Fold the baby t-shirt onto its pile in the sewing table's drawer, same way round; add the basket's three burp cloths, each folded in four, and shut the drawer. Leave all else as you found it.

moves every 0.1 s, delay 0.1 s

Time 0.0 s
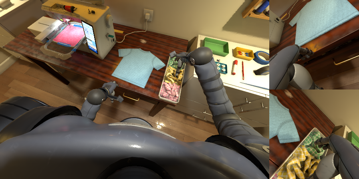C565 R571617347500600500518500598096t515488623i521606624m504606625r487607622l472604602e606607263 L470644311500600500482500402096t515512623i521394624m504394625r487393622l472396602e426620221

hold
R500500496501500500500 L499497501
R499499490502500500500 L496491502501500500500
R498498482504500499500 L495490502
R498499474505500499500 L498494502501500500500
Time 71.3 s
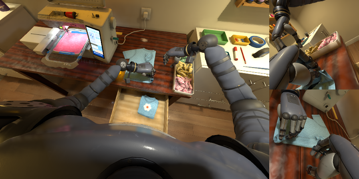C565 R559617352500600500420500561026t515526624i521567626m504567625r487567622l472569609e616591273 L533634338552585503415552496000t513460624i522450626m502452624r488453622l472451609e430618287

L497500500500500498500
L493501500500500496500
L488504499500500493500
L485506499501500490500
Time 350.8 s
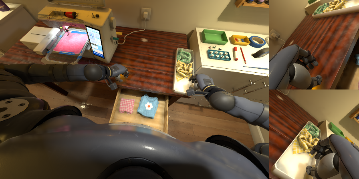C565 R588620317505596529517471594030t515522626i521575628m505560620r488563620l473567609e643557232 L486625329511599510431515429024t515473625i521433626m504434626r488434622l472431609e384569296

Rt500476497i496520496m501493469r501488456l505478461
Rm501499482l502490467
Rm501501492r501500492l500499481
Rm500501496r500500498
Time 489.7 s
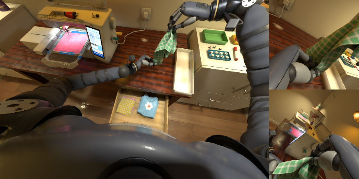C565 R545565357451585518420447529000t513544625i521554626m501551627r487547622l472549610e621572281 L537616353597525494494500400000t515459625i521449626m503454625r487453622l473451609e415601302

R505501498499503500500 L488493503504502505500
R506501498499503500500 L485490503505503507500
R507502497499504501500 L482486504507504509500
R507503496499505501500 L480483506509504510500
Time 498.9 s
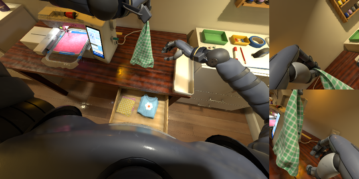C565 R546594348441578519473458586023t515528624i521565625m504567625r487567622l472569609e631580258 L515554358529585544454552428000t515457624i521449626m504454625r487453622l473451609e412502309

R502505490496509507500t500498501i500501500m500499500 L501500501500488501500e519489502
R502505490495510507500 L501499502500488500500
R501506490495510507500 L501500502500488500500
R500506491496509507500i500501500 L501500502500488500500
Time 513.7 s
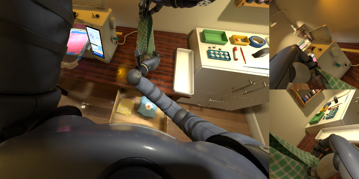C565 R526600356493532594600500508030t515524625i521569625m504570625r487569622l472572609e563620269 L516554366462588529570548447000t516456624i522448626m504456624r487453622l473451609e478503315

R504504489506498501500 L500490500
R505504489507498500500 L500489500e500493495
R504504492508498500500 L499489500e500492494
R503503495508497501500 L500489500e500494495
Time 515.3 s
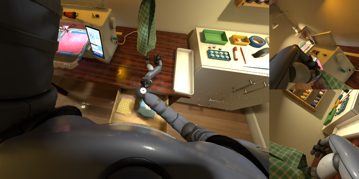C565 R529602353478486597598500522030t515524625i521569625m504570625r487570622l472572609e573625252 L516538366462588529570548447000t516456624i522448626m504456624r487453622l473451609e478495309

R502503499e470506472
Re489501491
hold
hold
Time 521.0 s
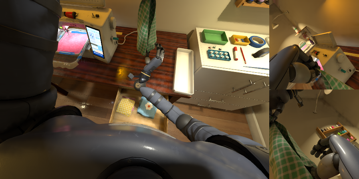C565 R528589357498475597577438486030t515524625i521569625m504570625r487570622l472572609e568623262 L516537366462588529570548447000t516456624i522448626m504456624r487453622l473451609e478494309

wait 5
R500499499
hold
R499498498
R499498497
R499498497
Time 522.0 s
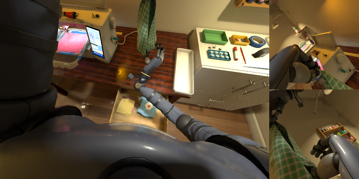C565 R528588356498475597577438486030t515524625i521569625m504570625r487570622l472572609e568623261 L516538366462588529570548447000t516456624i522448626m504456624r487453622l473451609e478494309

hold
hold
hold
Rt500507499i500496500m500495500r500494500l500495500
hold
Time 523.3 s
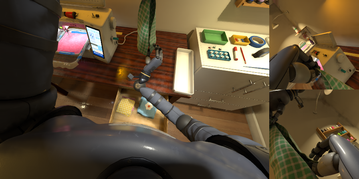C565 R528588356498475597577438486005t515536624i521557625m504556626r487553622l472558609e568623261 L516537366462588529570548447000t516456624i522448626m504456624r487453622l473451609e478494309

Rt500504500i500495500m500494500r500495500l500495500
Rt500505500i500495500m500494500l500495500
Rt500505500i500494499m500494499l500495500
Rt500507499i500493498
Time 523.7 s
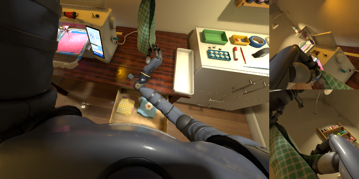C565 R528588356498475597577438486000t515539625i521553626m504550626r487548622l472552609e568623261 L516537366462588529570548447000t516456624i522448626m504456624r487453622l473451609e478494309

Ri500496499m500498499
Rt502520492i499489496m500494497
Rt503533484i498482492m501490495
Rt505540477i497477489m501488493
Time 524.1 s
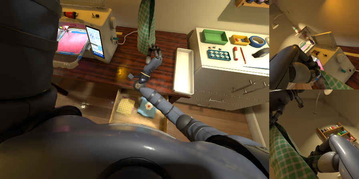C565 R528588356498475597577438486000t515541625i522552626m504549626r487547622l472549609e568623261 L516537366462588529570548447000t516456624i522448626m504456624r487453622l473451609e478494309

Rt505539478
R499500500
R499501500
R498501500
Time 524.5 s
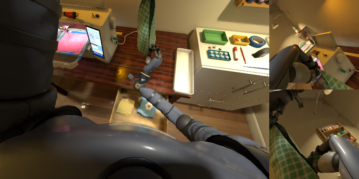C565 R527588356498475597577438486000t516542625i521551626m505549626r487547622l472549609e568623261 L516537366462588529570548447000t516456624i522448626m504456624r487453622l473451609e478494309

R498501500
R498501500
R498501500
R499501500
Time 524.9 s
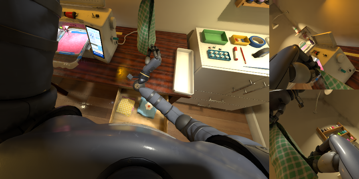C565 R527589356498475597577438486000t516542625i521551626m505549626r487547622l472549609e567623261 L516537366462588529570548447000t516456624i522448626m504456624r487453622l473451609e478494309

R499501500
hold
R499500500
hold
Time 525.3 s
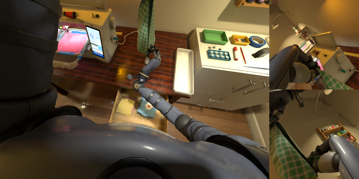C565 R526589356498475597577438486000t516542625i521551626m505549626r487547622l472549609e567623261 L516538366462588529570548447000t516456624i522448626m504456624r487453622l473451609e478494309

hold
hold
hold
hold
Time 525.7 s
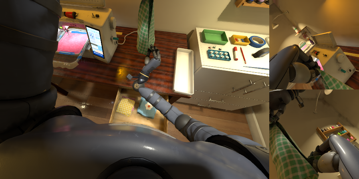C565 R526589356498475597577438486000t516542625i521551626m505549626r487547622l472549609e567623261 L516538366462588529570548447000t516456624i522448626m504456624r487453622l473451609e478494309

hold
R502500499498499499500 L500500500500501500500
R505499498496497499500 L500500500500503500500
R507499498494496499500 L500500499500505500500e490500505
R509498497493495498500 L499500498500506500500e487501507
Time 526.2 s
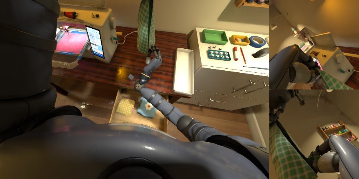C565 R528589356495479598577437491000t516542625i521551626m505549626r487547622l472549609e569623260 L516538366463588531568548445000t516456624i522448626m504456624r487453622l473451609e477494309

R511497496491494498500 L498501499499508500500e485501507
R512497496489492498500 L498502499500510500500e482502508
R512497495488492497500 L498503499500510500500
R513496495488492497500 L498503498500510499500e486494499
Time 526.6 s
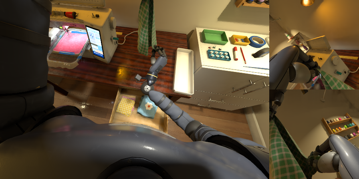C565 R532589354484495599574434508000t516542625i521551626m505549626r487547622l472549609e578623254 L515538365467588535560548436000t516456624i522448626m504456624r487453622l473451609e470495312

R512496496489492497500 L498504498500510499500
R512495496489492497500 L497504497500510500500
R510496496488492497500 L497505498500510500500
R510495496488492498500 L497506498500510500500
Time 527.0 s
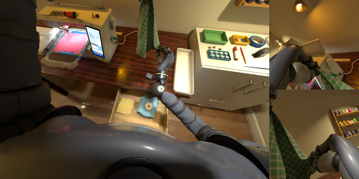C565 R537587352472513595569434529000t516542625i522551626m505549626r487547622l472549609e589622249 L514540365473588540550548428000t516456624i522448626m504456624r487453622l473451609e463492312

R509495496489492498500 L496507498500510500500
R509495496489492497500e529483503 L496507497500510500500e484496500
R508495496488492497500 L496507497499510500500
R507494496488492497500 L496507497500510500500
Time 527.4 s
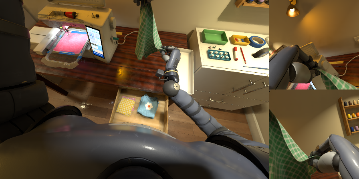C565 R540586350462531587561438549000t516543625i522552626m505549626r487547622l472549609e601616248 L513544364479588543538548421000t516456624i522448626m504456624r487453622l473451609e456492313

R506495497488492497500 L495508497500510500500
R505495498488492497500 L495508498500510500500
R505495497490492496500 L494508498499511500500
R504495496492492494500 L494509497499513500500
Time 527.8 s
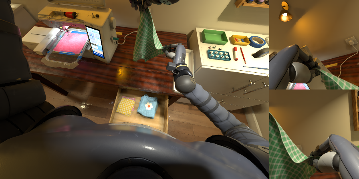C565 R543584348454547575551445566000t515543624i522552626m505549626r487547622l472549609e612607252 L511547363486588546525548416000t516456624i522448626m504456624r487453622l473451609e448492313

R503494496493492493500 L493511495499514500500
R503494496494493492500 L491513494499514500500
R503494496495493492500 L489514494499514500500
R502493496495493492500 L488516493499514500500
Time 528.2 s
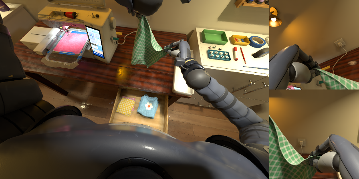C565 R544583346452560564537447577000t515543624i522552626m506549626r487547622l472549609e621597255 L508552361496588547506547412000t516456624i522448626m504456624r487453622l473451609e437494314

R502493496495492491500e516473506 L487517492499515500500
R502493496496492491500e515473505 L486519492499515500500
R502492496496493492500e513475505 L485520491499515500500
R501492496495493492500t505536479 L484521490498514500500
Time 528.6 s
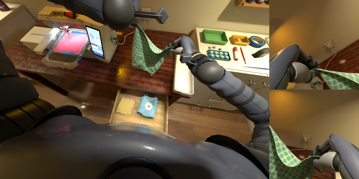C565 R545580344453570555521449583000t515544624i522552626m506549626r487547622l472549609e628586257 L503560357506589545486546412000t516456624i522448626m504456624r487453622l473451609e422500314

R500492496495493492500 L484521490498514499500
R500492496495493492500 L484522490499514500500
R500493496496493493500 L485520491499513500500
R500494497497495494500 L488516492499511500500
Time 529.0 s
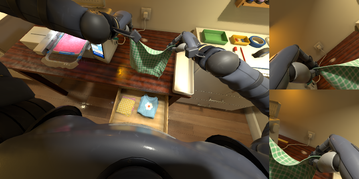C565 R545577342457579544506453588000t515544624i522552626m506550626r487547622l472549609e632576260 L496570352515590541467544416000t516456624i522448626m504456624r487453622l473451609e406510310

R500496497497496495500 L491512494500508500500
R500497498498497497500 L494509495500505500500
R500498499
L500501500500501500500
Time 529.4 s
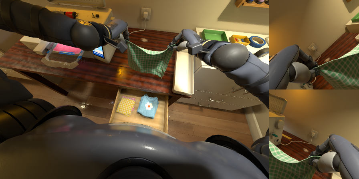C565 R545575341460583539498456590000t515544624i522552626m506550626r487547622l472549609e633572262 L493575350520590539459544420000t516456624i522447626m504456624r487453622l473451609e396517307

L500500500
hold
hold
hold
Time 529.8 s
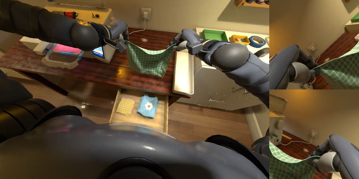C565 R545575341460583539498456590000t515544624i522552626m506550626r487547622l472549609e633572262 L493575350520590539458544420000t516456624i522447626m504456624r487453622l473451609e395518306

hold
hold
hold
hold
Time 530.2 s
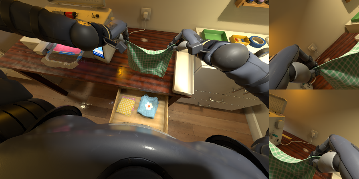C565 R545575341460583539498456590000t515544624i522552626m506550626r487547622l472549609e633572262 L493575350520590539459544420000t516456624i522447626m504456624r487453622l473451609e395518306

hold
hold
hold
hold
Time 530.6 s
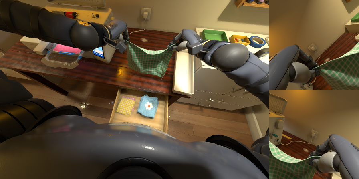C565 R545575341460583539498456590000t515544624i522552626m506550626r487547622l472549609e633572262 L493575350520590539459544420000t516456624i522447626m504456624r487453622l473451609e396518306

hold
hold
hold
R500504498499500499500 L499504498499500500500
R500509495498500499500 L497508496498500501500
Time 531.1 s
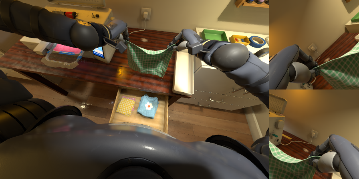C565 R545575341460583539498456590000t515544624i522552626m506550626r487547622l472549609e633572262 L493575350520590539459544420000t516456624i522447626m504456624r487453622l473451609e396517306

R500514493497500499500 L495513495497500501500
R500519493496500499500 L495518494497500502500e495516503
R501525496495500499500 L495525497496500502500e496523506
R501529501496501499500 L496529502496500502500
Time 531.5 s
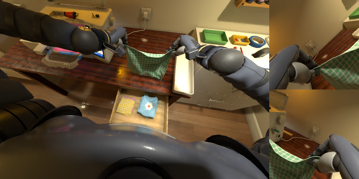C565 R545581338461585536498460592000t515544624i522552626m506550626r487547622l472549609e633573260 L491581348518592535458540418000t516456624i522447626m504456624r487453622l473451609e394521307

R503526512500501498500 L499526513500500500500
R505521522503501498500 L503520522503501498500
R505516527505501499500 L505516527504501498500
R505515528505500499500 L505515528504500498500e509512510
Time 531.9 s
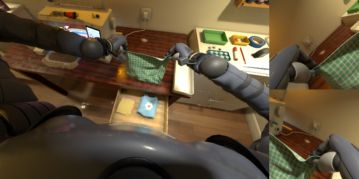C565 R547593343464586535498461592000t515544624i522552626m506550626r487547622l472549609e631578260 L491592353518592534458539418000t516456624i522447626m504456624r487453622l473451609e395530311

R505517527503500499500 L505518527503500498500e509511510
R505520526502500499500 L504520525502500499500e510513510
R505522525 L504521524e512511511
R505523523 L504522524
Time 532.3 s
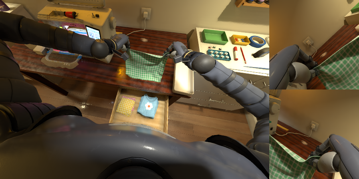C565 R549600355465585540497457590000t515544624i522552626m506550626r487547622l472549609e628582262 L493600365520590538458543420000t516456624i522447626m504456624r487453622l473451609e399535315

R505524522 L504524523
R504523521e492507509 L504524521
R504520518e493505508 L504521518
R503517515e493506506 L503517514
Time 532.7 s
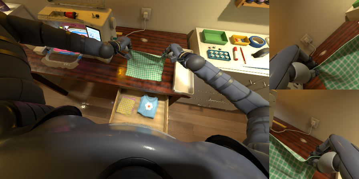C565 R551611365465585540497457590000t515544624i522552626m506550626r487547622l472549609e624586266 L494610375520590538458543420000t516456624i522447626m504456624r487453622l473451609e404541320

R502514510e494505504 L502512510
R501509506 L501509507
R501504503 L500505503
hold
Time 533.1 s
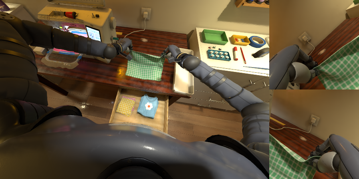C565 R552617371465585540497456590000t515544624i522552626m506550626r487547622l472549609e622588268 L496617380520590538458543420000t516456624i522447626m504456624r487453622l473451609e407545322

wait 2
L500500500
R500500500
hold
R499502497 L499501497
